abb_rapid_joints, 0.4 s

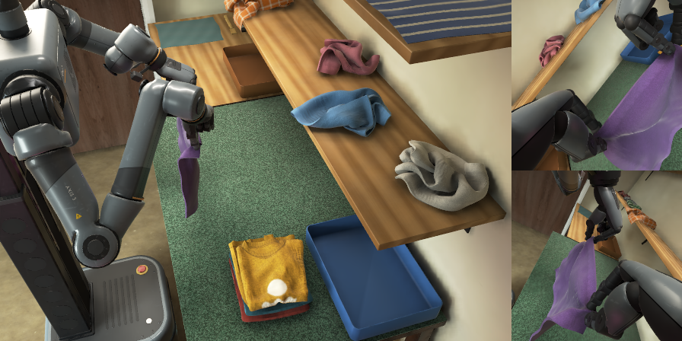R joints 8 38 -4 144 68 -97 -12, 407 -146 310, 0 0 -100, 41 91 0, 1, tips 17 27 123, 23 45 123, 6 45 64, -14 43 57. L joints 37 36 -56 144 18 -113 64, 406 37 309, 3 13 -99, -98 21 0, 0, tips 15 -34 124, 24 -48 124, 6 -45 63, -14 -43 56. Torso joints 728. Base. Camera 302 -1092 1070, 19 71 -68, 96 -28 -2
T_ROB_R: MoveAbsJ [8.5,38.3,-4.4,144.0,68.4,-96.8,-11.7], vmax, fine, tool0;
T_ROB_R: g_MoveTo 1.1;
T_ROB_R: Set_thumb [16.5,27.2,123.3];
T_ROB_R: Set_index [23.3,44.6,122.8];
T_ROB_R: Set_middle [5.6,45.0,63.5];
T_ROB_R: Set_ring [-13.5,42.6,56.6];
T_ROB_L: MoveAbsJ [37.1,36.1,-56.2,144.2,17.6,-112.8,64.3], vmax, fine, tool0;
T_ROB_L: g_MoveTo 0.0;
T_ROB_L: Set_thumb [15.4,-33.7,124.0];
T_ROB_L: Set_index [23.5,-47.5,123.9];
T_ROB_L: Set_middle [5.6,-45.2,63.2];
T_ROB_L: Set_ring [-13.5,-42.6,56.2];
Set_torso [728.4];
Set_base [0.0,0.0,0.0];

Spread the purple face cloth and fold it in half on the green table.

T_ROB_R: MoveAbsJ [8.0,38.3,-4.8,143.8,67.8,-96.2,-12.2], vmax, fine, tool0;
T_ROB_R: g_MoveTo 0.4;
T_ROB_R: Set_thumb [18.2,38.8,120.4];
T_ROB_R: Set_index [22.1,37.1,119.5];
T_ROB_R: Set_middle [5.6,44.5,63.9];
T_ROB_R: Set_ring [-13.3,41.7,57.2];
T_ROB_L: MoveAbsJ [36.8,36.2,-56.7,143.6,16.9,-112.3,64.7], vmax, fine, tool0;
T_ROB_L: g_MoveTo 0.3;
T_ROB_L: Set_thumb [18.8,-49.9,119.3];
T_ROB_L: Set_index [22.7,-33.7,117.7];
T_ROB_L: Set_middle [5.6,-45.0,63.8];
T_ROB_L: Set_ring [-13.4,-42.2,56.2];
